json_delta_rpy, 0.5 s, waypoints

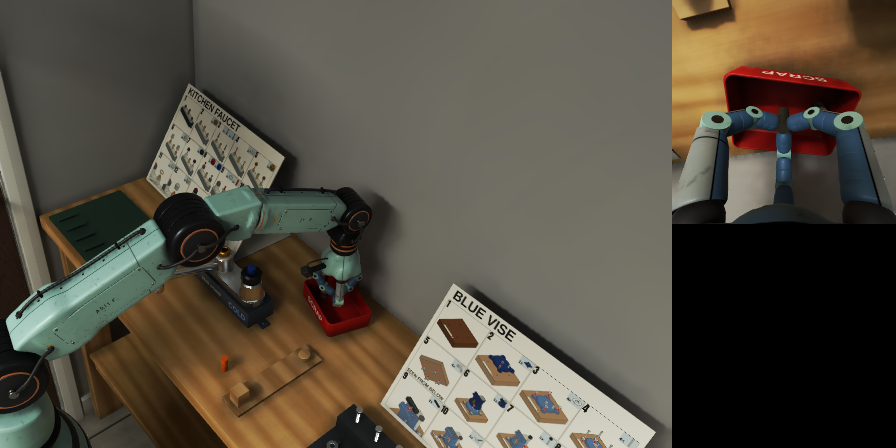R 625 -148 57, -1 0 -100, 67 74 0, 10, tips 0 -14 132, 11 6 132, -11 6 132. Base. Camera -189 -810 1125, 59 50 -63, 71 -70 11

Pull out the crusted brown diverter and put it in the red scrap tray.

{"arm": {"position": {"x": 0.1, "y": -0.2, "z": -25.4}, "grip": 0.00, "thumb": {"thumb_x": 0.0, "thumb_y": 1.5, "thumb_z": -1.1}, "index": {"index_x": -3.1, "index_y": -2.1, "index_z": -2.3}, "middle": {"middle_x": 3.5, "middle_y": -1.8, "middle_z": -2.3}}, "base": {"forward": -0.5, "left": 0.4, "turn_left": 0.0}}
